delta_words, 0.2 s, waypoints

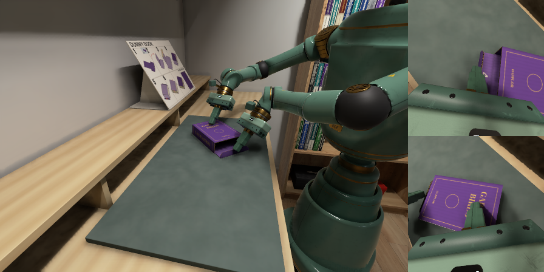R 31 309 765, -40 75 -52, -79 0 62, 0. L 114 339 595, -57 76 -30, -46 0 89, 0. Base. Camera 384, 0 44 90, 100 1 0

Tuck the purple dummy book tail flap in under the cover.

R down 8 away 1 tipaway 1 tipright 1 L left 4 down 3 away 7 tipaway 0 B500500500
